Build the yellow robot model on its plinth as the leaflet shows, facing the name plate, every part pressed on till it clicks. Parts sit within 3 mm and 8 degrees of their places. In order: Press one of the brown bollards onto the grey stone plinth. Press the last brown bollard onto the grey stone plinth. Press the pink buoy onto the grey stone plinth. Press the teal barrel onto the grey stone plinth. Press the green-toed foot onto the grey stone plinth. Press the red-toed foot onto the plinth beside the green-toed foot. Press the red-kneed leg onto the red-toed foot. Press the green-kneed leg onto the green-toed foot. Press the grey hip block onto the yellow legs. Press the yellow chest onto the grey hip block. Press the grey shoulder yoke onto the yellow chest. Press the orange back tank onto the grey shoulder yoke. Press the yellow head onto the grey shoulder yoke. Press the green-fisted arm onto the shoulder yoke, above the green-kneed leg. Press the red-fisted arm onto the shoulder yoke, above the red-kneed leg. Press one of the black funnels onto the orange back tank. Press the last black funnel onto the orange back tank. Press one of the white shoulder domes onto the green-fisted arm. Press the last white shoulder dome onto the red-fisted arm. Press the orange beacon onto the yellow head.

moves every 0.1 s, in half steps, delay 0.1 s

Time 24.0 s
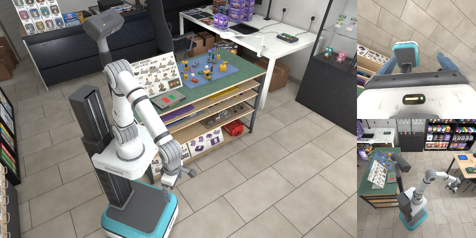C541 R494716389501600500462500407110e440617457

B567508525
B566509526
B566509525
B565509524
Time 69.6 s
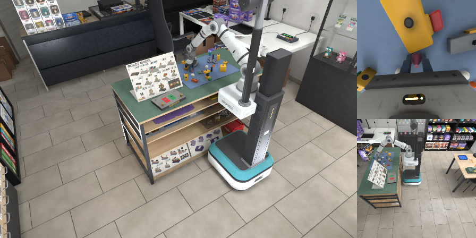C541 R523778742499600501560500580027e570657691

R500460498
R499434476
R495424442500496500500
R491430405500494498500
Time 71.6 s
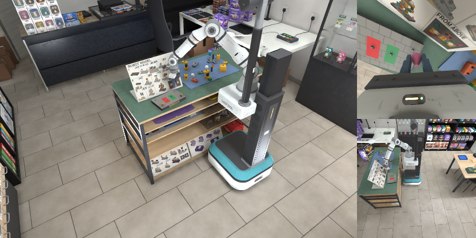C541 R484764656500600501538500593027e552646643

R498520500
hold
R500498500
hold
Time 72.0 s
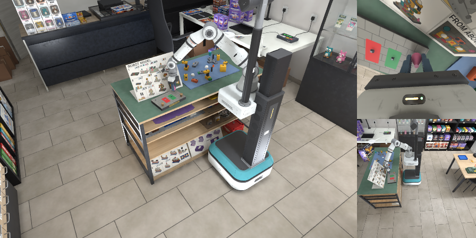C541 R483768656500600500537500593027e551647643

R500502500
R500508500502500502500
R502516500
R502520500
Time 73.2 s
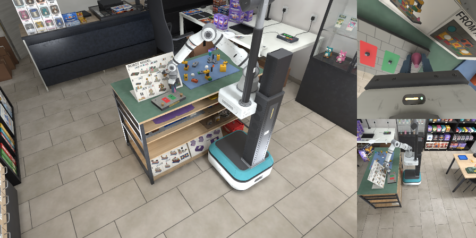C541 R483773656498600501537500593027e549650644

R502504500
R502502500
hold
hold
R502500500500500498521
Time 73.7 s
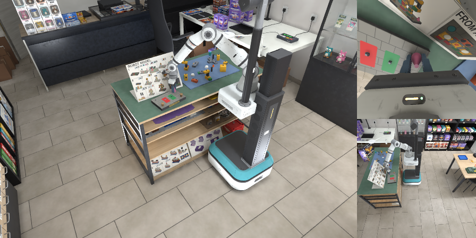C541 R483773656498600501537500593027e549650644

hold
hold
R500500500500502500500
hold
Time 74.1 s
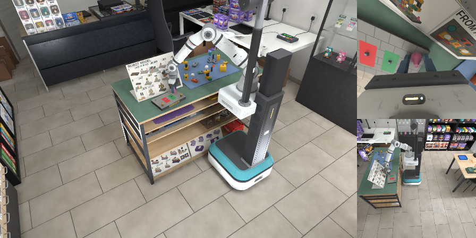C541 R484773656499600501537500593043e549650644

R500500500
R500486500
R500460500
R505434514
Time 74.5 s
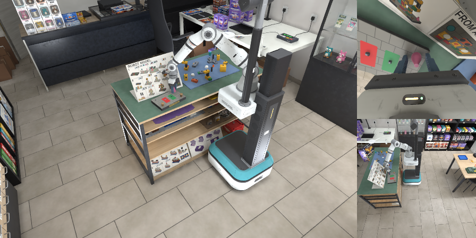C541 R483772656499600501538500593048e549649643

R520424537500502502500
R534432568502506504500
R547454593502508506500
R556474607502510506500
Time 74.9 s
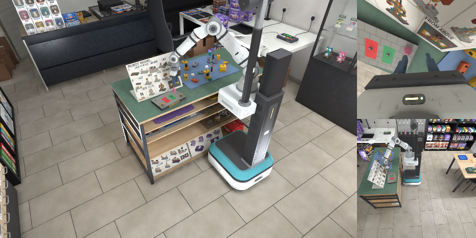C541 R488758665497600501540500592048e558641646

R560484615504510506500
R560486615504510506500
R562488615504510506500
R560490615504510506500
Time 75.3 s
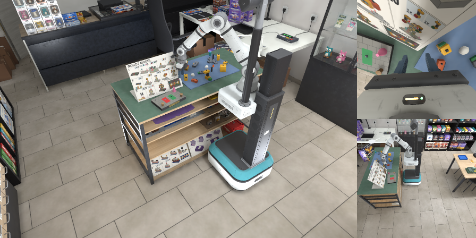C541 R500755687492600503546501589048e567636655

R562492615504510506500
R560492615506510506500
R560494617506510504500
R560494617506510504500
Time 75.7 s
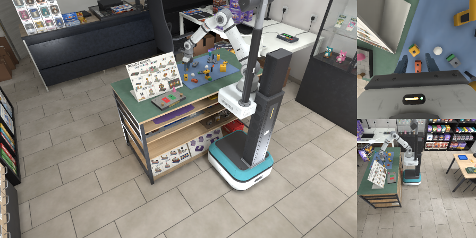C541 R514753713488599507553501585048e577634667

R560496617504512506500
R562496615504512506500
R562498615506510506500
R560498615506510504500
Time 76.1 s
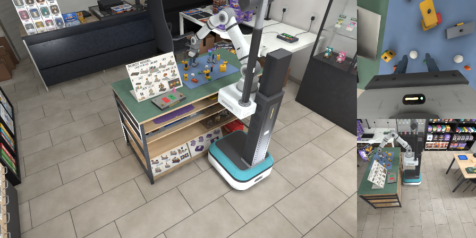C541 R525752734484598510558501581048e582635674

R560498617506510504500
R560498617506510506500
R562500617506510506500
R562500617506510506500
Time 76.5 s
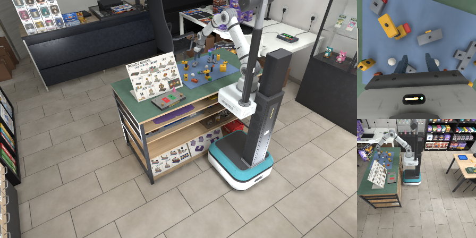C541 R538752757481597514564501577048e588639685

R562500617506510504500
R562502617506510504500
R562502617506510504500
R562504617506510506500
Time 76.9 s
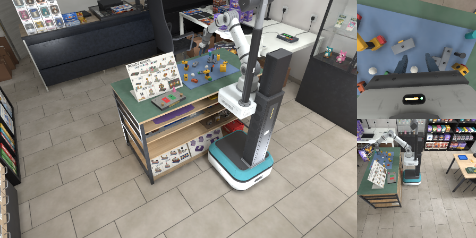C541 R551752781479596519569500573048e594645696

R562504615506512506500
R562506615508512504500
R560508617508510504500
R558512611506510504500
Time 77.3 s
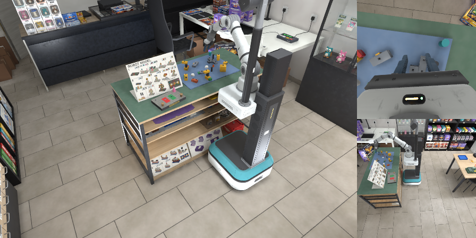C541 R564753804478594524574500567048e600656708

R553514601506508504500
R544516580506508504500
R531520560
R520518535504504502500
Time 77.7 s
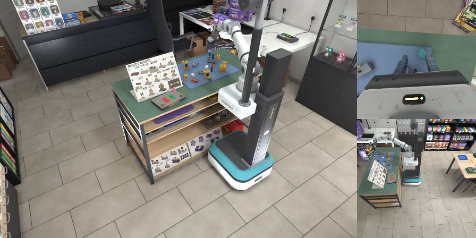C541 R574757824476593528578501563048e607675720

R509510517
hold
hold
hold
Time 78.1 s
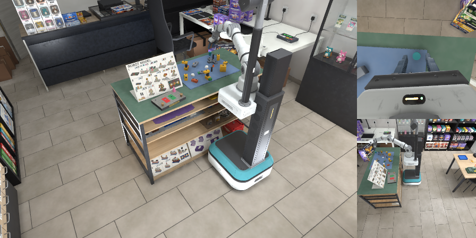C541 R576758826476592530578500562048e607677721

R498520500
R498542498
R498566498
R498570500500500498500
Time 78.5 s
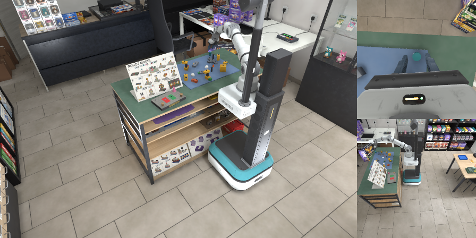C541 R575765826476592530578500563048e607680722

R500560500
R500546500
R502524500
hold
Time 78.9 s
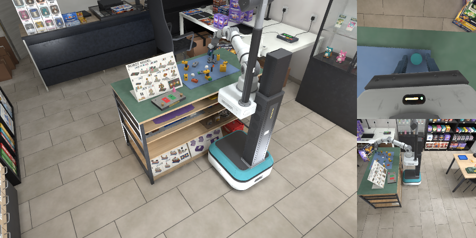C541 R575775826477593530578500562048e606685724

hold
R500498498
hold
hold
R500498500500500500460
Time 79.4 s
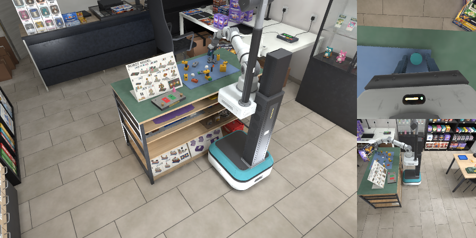C541 R575775826477593530578500562048e606686724

R500500500500500500460
R500500500500500500460
R500500500500500500461
hold
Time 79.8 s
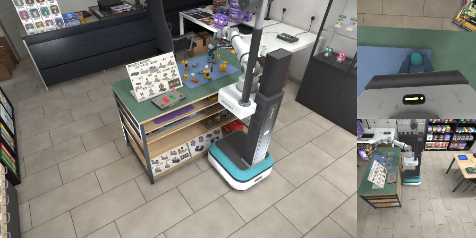C541 R575775826477593530578500562029e606686724

hold
R498486498
R498460494
R486444469500496500500
R468446430498492500500
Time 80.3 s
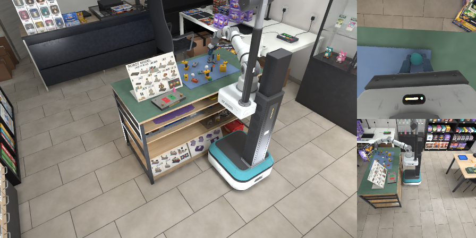C541 R575772825477593530578499562028e606684723

R449458397498490500500
R444466383500490500500
R444474379500488500500
R444480379498488500500
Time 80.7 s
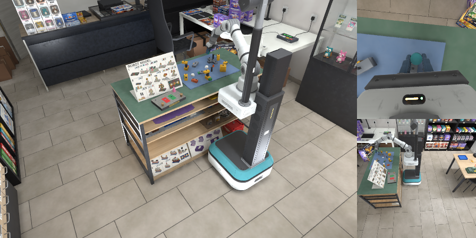C541 R566763808475592529574499567028e602664713

R442482379498488500500
R442484379498488500500
R445484377498488500500
R444486379498488500500
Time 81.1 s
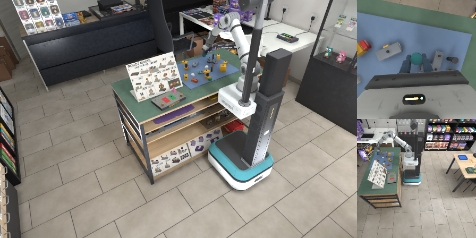C541 R555760784473593526569500573028e597648701

R444486379500486500500
R442488379500486500500
R442488379498488500500
R440490381498488500500
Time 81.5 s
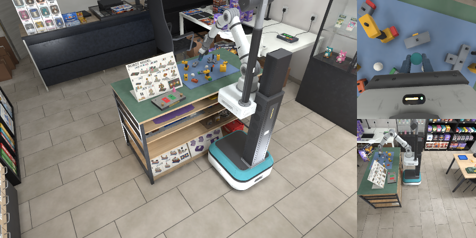C541 R543757760471593524562499578028e593638688

R440490381498486500500
R440492381500486502500
R438492383500486502500
R436492382498486500500
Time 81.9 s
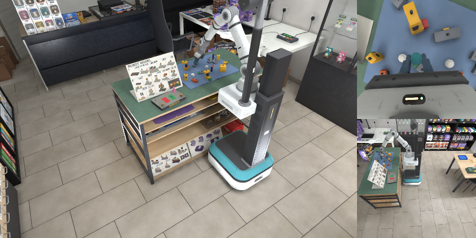C541 R529755733468592521554500584028e587631672

R432492384498486500500
R430492386500486500500
R428494388500486500500
R426496390498486500500
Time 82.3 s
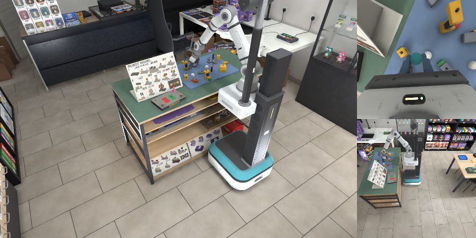C541 R517754713467593518547500588028e583629664

R422496390498486502500
R420496392498486502500
R418498393500486500500
R418500395500486500500
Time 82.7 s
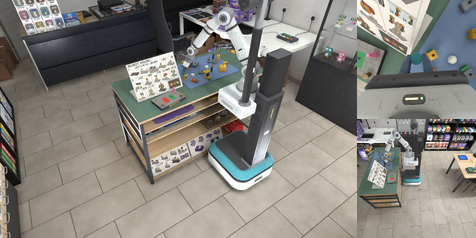C541 R501753691465593514538500592028e576629655

R418502395500486500500
R416500395498486502500
R415504397498486502500
R413504397498488502500
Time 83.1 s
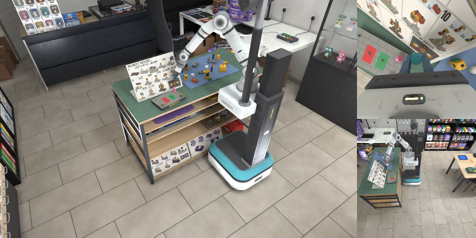C541 R485753670464593511529500596028e568633646

R415506397500488500500
R415508397500488500500
R415512399500486500500
R415516399500488502500
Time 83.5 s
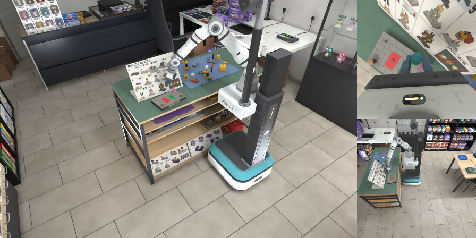C541 R467755650464593508521500598028e558639637

R421522406500488502500
R431530414498490502500
R449538439498492500500
R472544466
